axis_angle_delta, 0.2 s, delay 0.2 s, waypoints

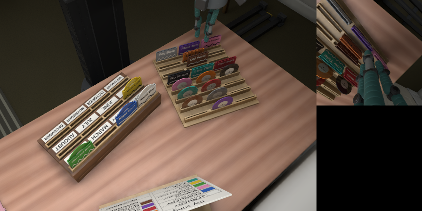R 450 147 105, -1 -1 -100, -98 21 1, 26. Base. Camera 922 -416 764, -43 33 -84, 61 79 0

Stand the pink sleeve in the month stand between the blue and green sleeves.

position: -0.2 4.7 -2.0; rotation: 0.07 -0.03 -1.00 4.6
base: 0.0 0.0 0.0
